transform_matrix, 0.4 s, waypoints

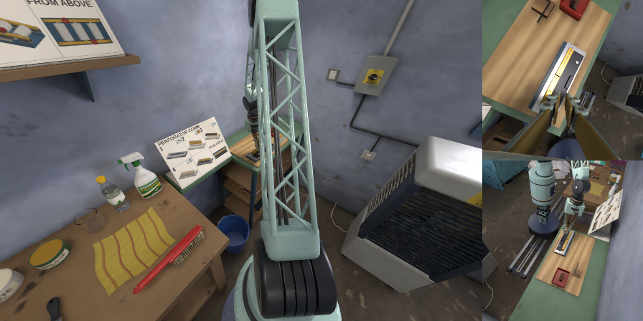R 530 -614 949, -9 -22 -97, -93 -33 16, 14. Base. Camera 36 147 1600, 50 -57 -65, -75 -66 0
matrix: 0.357 -0.930 -0.090 0.530 -0.917 -0.331 -0.221 -0.614 0.176 0.161 -0.971 0.949; gripper: 0.014
base: 0.000 0.000 0.000

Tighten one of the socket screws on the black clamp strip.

matrix: 0.439 -0.898 -0.006 0.529 -0.898 -0.439 -0.028 -0.600 0.023 0.018 -1.000 0.941; gripper: 0.015
